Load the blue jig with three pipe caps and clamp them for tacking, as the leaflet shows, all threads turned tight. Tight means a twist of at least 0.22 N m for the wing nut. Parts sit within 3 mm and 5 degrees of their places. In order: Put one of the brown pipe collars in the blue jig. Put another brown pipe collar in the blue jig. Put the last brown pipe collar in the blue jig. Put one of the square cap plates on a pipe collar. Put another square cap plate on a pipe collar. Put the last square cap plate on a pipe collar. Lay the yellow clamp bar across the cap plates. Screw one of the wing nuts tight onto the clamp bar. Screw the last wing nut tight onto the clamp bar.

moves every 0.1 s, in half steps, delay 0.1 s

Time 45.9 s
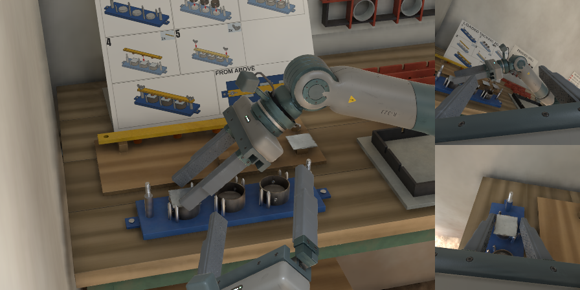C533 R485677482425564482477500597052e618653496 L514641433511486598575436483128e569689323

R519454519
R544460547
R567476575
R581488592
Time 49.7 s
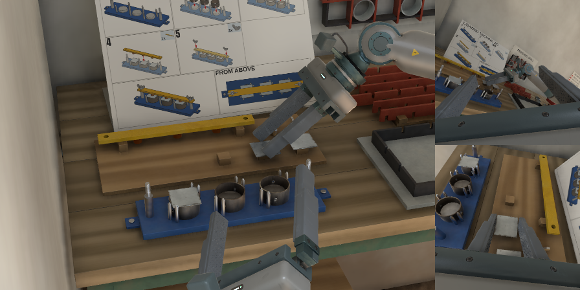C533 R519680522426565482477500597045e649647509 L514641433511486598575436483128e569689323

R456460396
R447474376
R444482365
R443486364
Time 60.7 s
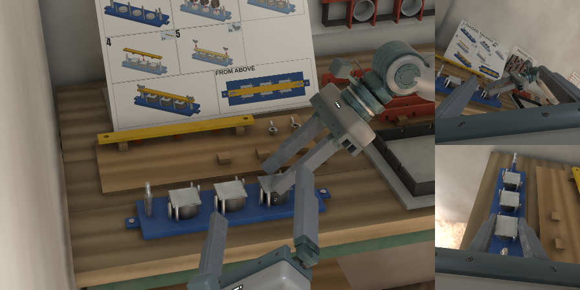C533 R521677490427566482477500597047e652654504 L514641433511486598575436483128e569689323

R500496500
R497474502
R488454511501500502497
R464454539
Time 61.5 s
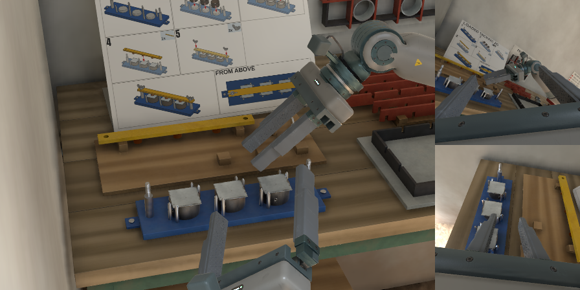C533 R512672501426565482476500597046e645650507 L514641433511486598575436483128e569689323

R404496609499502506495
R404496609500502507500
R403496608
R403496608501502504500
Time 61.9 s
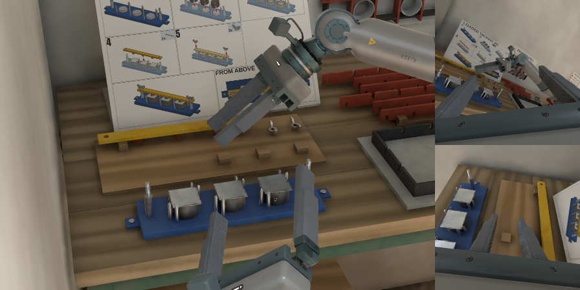C533 R496671518424563481476501597041e630644508 L514641433511486598575436483128e569689323

R408498604501502504497
R423504588501502504500
R442510567
R465512540
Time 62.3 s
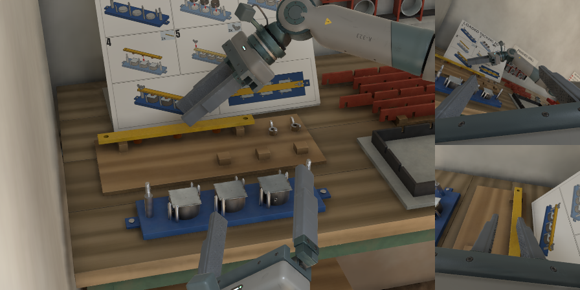C533 R483671534423561480476501597038e611634506 L514641433511486598575436483128e569689323

hold
hold
hold
hold
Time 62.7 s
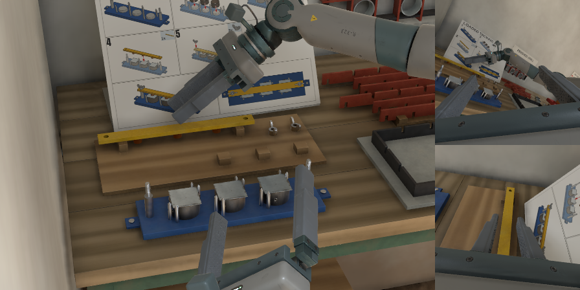C533 R479673538423561481477500597038e603630504 L514641433511486598575436483128e569689323

hold
R500512497
R500524497
R500534497
R502536499
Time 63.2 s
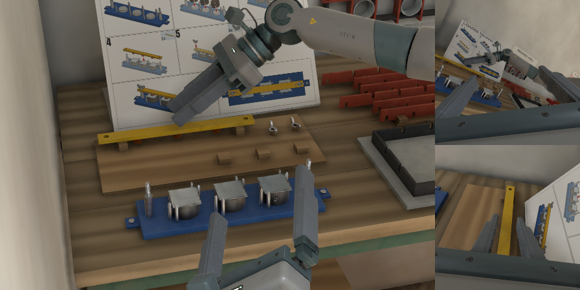C533 R479675538423561482477500597038e603630504 L514641433511486598575436483128e569689323

R503534498
R503528498
R503518498
hold
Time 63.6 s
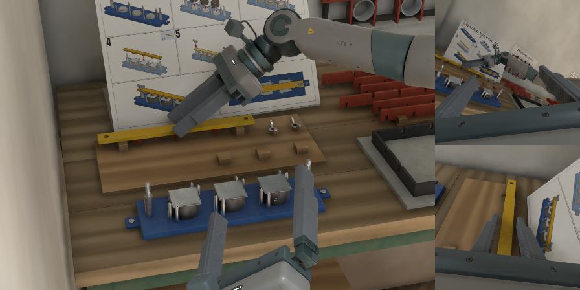C533 R479681538423561481477500597038e601631502 L514641433511486598575436483128e569689323

hold
hold
R502498499501500502476
hold
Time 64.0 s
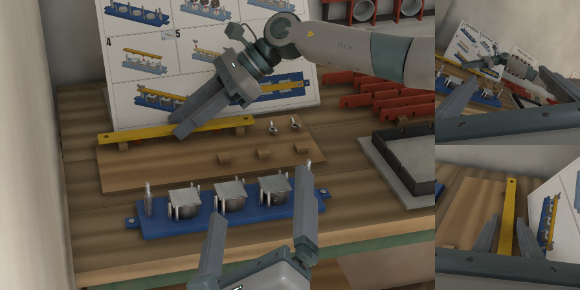C533 R479682538423561482477500597037e601632501 L514641433511486598575436483128e569689323

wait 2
R503494498
R504474495
R506452488
R517436465
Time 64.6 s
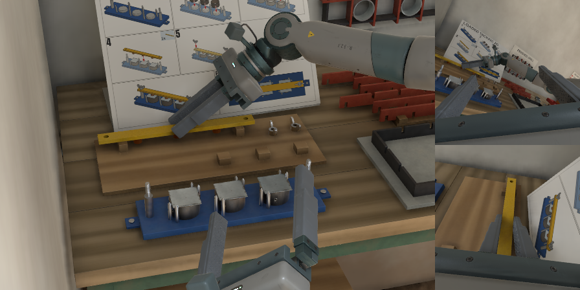C533 R479682538422560482477500597023e601632502 L514641433511486598575436483128e569689323

R531436440e568532522
R545450415
R550462402
R552470395
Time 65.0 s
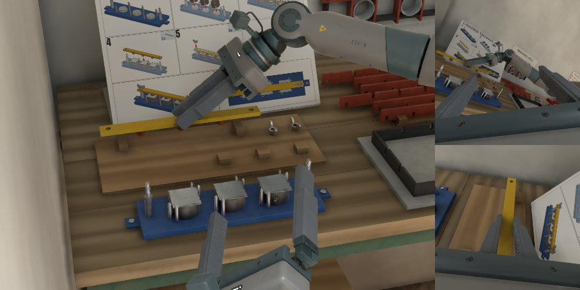C533 R482673531423561483478499597023e611636505 L514641433511486598575436483128e569688323

R552474391
R552476391
R551476394498498501500
R551476394
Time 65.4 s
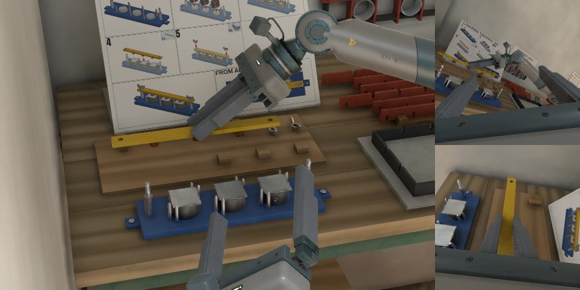C533 R490670515422561483478499597023e624643506 L514641433511486598575436483128e569688323

R551476394
R551478394
R548478396
R542490412
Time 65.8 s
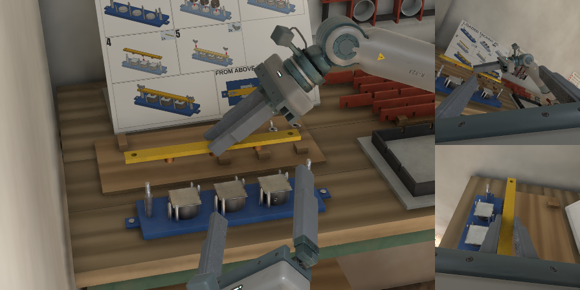C533 R497667499422561483477499597023e632647506 L514641433511486598575436483128e569688323

R532500432
R519506459
hold
hold
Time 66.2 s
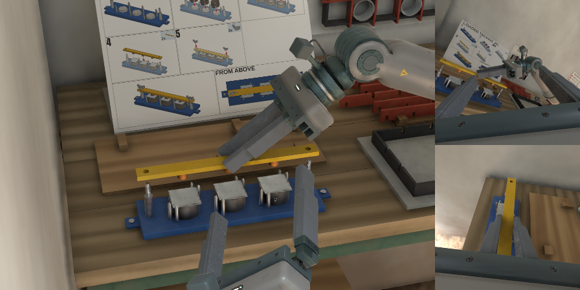C533 R503666487422560482477500597023e636651504 L514641433511486598575436483128e569689323

hold
hold
R503498498500500503500
R503500498498500507500
R503504500497500510500
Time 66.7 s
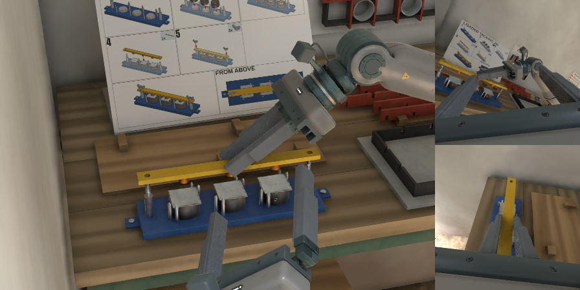C533 R503667486422560482477500597023e636652504 L514641433511486598575436483128e569689323

R503508500
R503510500
R502512499
R502512499
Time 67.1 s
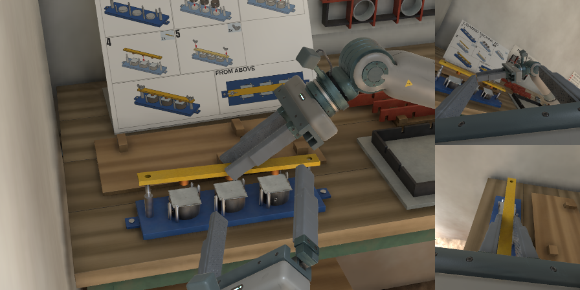C533 R503669486420557481477500597023e638654502 L514641433511486598575436483128e569689323

R502512499
R502512499
R502512499
R503512498
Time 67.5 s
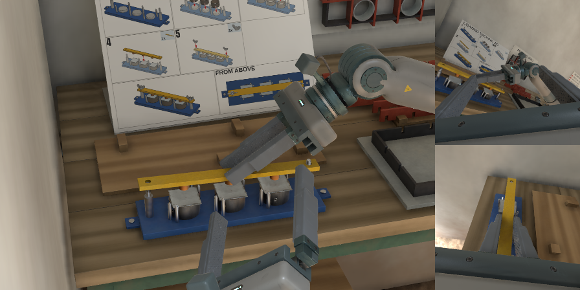C533 R503671486420557481477500597023e639655501 L514641433511486598575436483128e569689323

R503512498
R503512498
R502512499
R502512499
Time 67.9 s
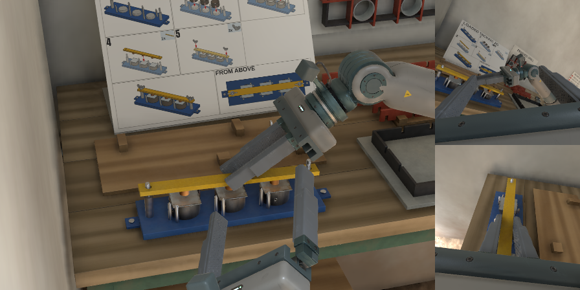C533 R503674486420557481477500597024e639656501 L514641433511486598575436483128e569689323

R502514499
R502510499
R502496499
hold
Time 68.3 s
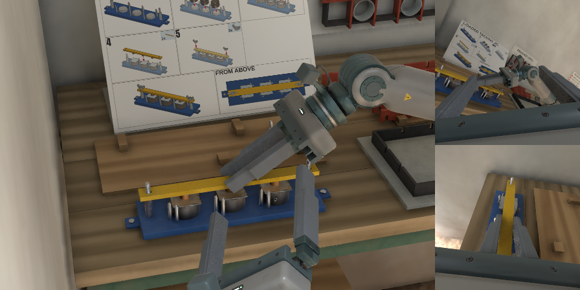C533 R503675486420557481477500597024e640656500 L514641433511486598575436483128e569688323

hold
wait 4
R504494499500500500500
R506492501500500503500
R507492500499500506500
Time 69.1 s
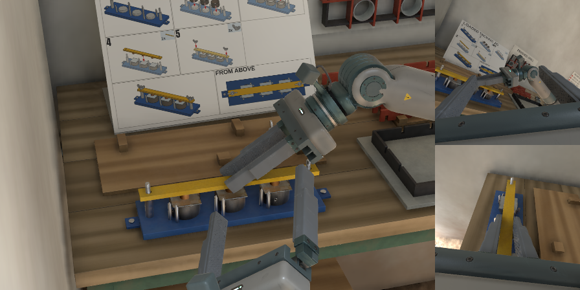C533 R503675486420557481477500597023e640656500 L514641433511486598575436483128e569689323

R507496500
R507498500
R507502500
R507504500
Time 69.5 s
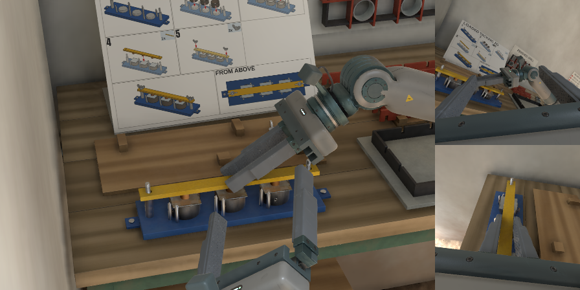C533 R503674486419555481477500597024e641657500 L514641433511486598575436483128e569689323

hold
hold
R503496500500500500500
hold
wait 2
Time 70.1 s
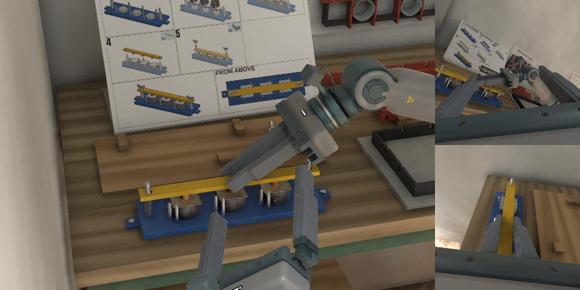C533 R503675486418554481477500597023e641657500 L514641433511486598575436483128e569689323

R502496499
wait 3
R502498499500500500510
R502498499500500500508
R503498498
R504484499
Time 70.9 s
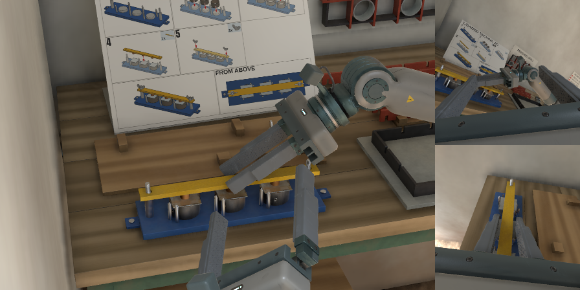C533 R503674486418554481477500597033e641657500 L514641433511486598575436483128e569688323

R506462501
R509434513502498496500
R514412529501498492505
R523420562504500485500
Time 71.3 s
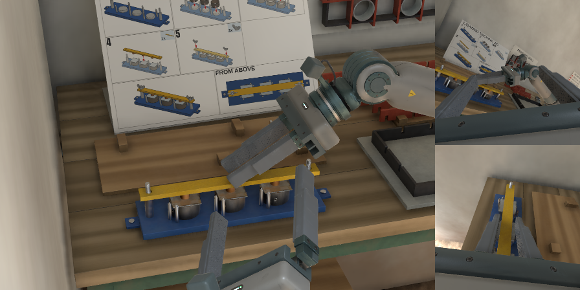C533 R504670487419555481477500597031e641656501 L514641433511486598575436483128e569689323

R534448594505500476508
R543476620508500470500
R549492635508500467503
R551496638510500466500
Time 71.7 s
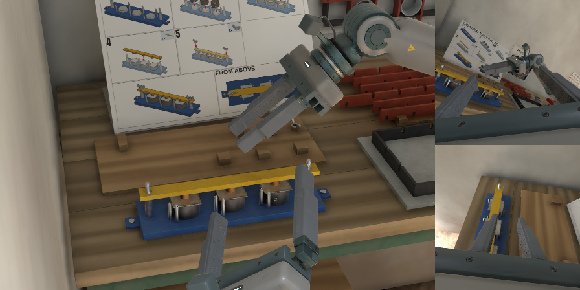C533 R508661499425563482477500597041e640644510 L514641433511486598575436483128e569689323

R552498640510500466504
R551498638510500466500
R550500640509500464500
R546508627508502467500
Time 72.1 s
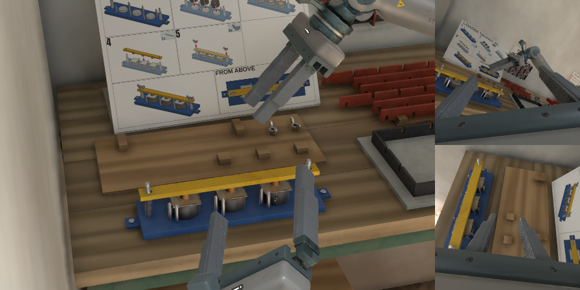C533 R516661520438577485476500597048e639632517 L514641433511486598575436483128e569689323

R539520608507502473500
R529540573506502481500
R518556541505500489503
R510564517
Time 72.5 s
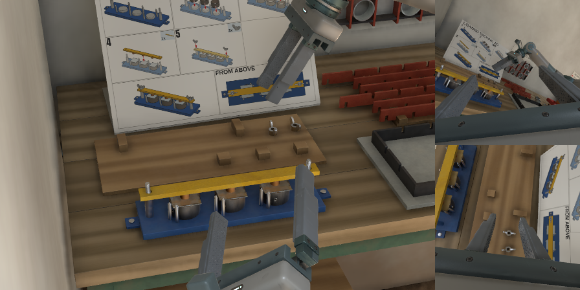C533 R522664539450586487477501597048e635623520 L514641433511486598575436483128e569688323

R504566505
R503550500
hold
R502512499
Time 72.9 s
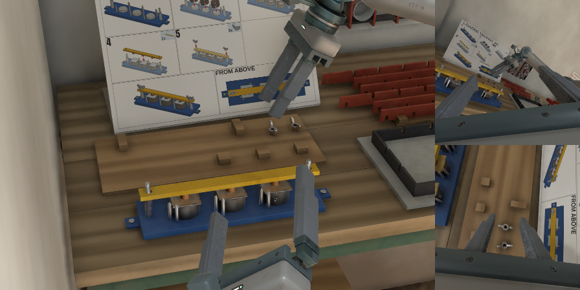C533 R523674541452587488476500597051e634626518 L514641433511486598575436483128e569688323

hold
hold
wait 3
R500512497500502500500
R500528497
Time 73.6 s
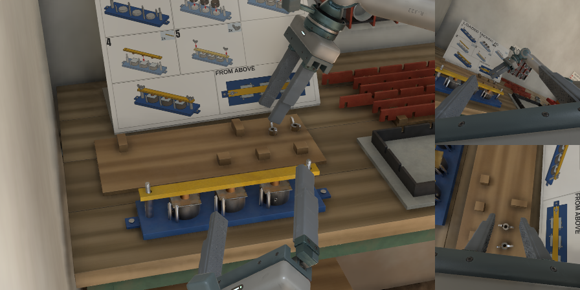C533 R523675541452587488476500597051e634627518 L514641433511486598575436483128e569688323

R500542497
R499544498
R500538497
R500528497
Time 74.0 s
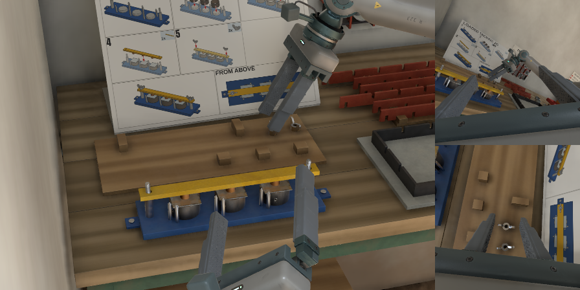C533 R523681541452587489477500597051e634629517 L514641433511486598575436483128e569688323

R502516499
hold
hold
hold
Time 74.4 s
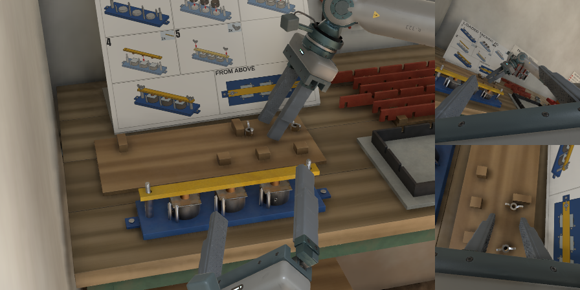C533 R523684541452587489477500597051e634631516 L514641433511486598575436483128e569688323

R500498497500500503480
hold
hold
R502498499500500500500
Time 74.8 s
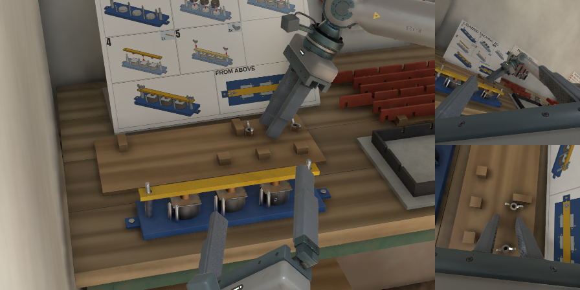C533 R523685541451587489477500597031e634631516 L514641433511486598575436483128e569688323

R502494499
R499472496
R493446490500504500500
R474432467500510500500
